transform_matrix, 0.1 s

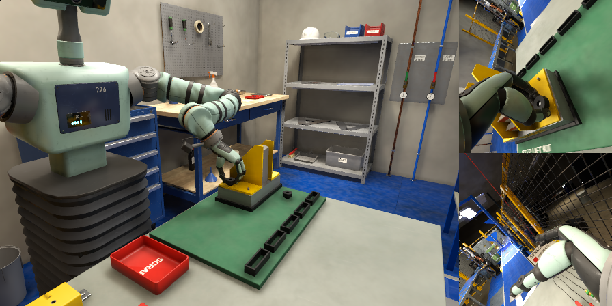R 386 -234 523, 82 57 -7, 57 -82 -2, 81, tips 13 -10 103, 18 89 104, 3 90 105. L 466 171 80, -6 15 -99, -95 -31 1, 19, tips 16 -23 104, 16 -56 105, 3 -52 105. Base. Camera 880 -461 401, -53 80 -30, 83 55 0
right matrix: 0.071 0.568 0.820 0.386 0.029 -0.823 0.568 -0.234 0.997 -0.016 -0.075 0.523; gripper: 0.081; thumb: 0.013 -0.010 0.103; index: 0.018 0.089 0.104; middle: 0.003 0.090 0.105
left matrix: 0.306 -0.950 -0.056 0.466 -0.938 -0.311 0.153 0.171 -0.163 0.006 -0.987 0.080; gripper: 0.019; thumb: 0.016 -0.023 0.104; index: 0.016 -0.056 0.105; middle: 0.003 -0.052 0.105
base: 0.000 0.000 0.000

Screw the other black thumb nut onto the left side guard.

right matrix: 0.072 0.568 0.820 0.387 0.028 -0.823 0.567 -0.234 0.997 -0.018 -0.075 0.523
left matrix: 0.038 -0.999 -0.004 0.468 -0.985 -0.038 0.167 0.172 -0.167 -0.003 -0.986 0.080; gripper: 0.002; thumb: 0.016 -0.054 0.091; index: 0.016 -0.035 0.097; middle: 0.004 -0.044 0.101
